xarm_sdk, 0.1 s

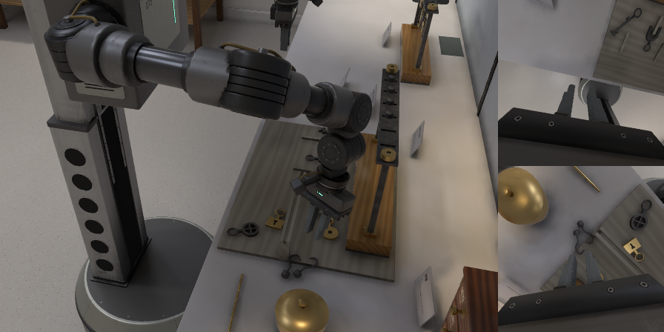R 552 -276 850, -15 -17 -97, -82 57 2, 17. L 375 329 982, 0 0 -100, -1 -100 0, 24. Base. Camera 578 -1038 1647, -17 75 -64, 97 23 1
right.set_servo_cartesian([551.5, -276.1, 850.4, 178.7, -13.0, -124.4])
right.set_gripper_position(133)
left.set_servo_cartesian([375.0, 329.2, 981.8, 180.0, -0.1, -0.4])
left.set_gripper_position(186)
base.move(0.0, 0.0, 0.0)

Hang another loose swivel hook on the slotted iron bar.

right.set_servo_cartesian([547.3, -296.2, 810.2, 179.9, -14.7, -126.2])
left.set_servo_cartesian([374.8, 329.4, 981.7, 180.0, -0.1, -0.4])
base.move(0.1, 0.0, 0.0)
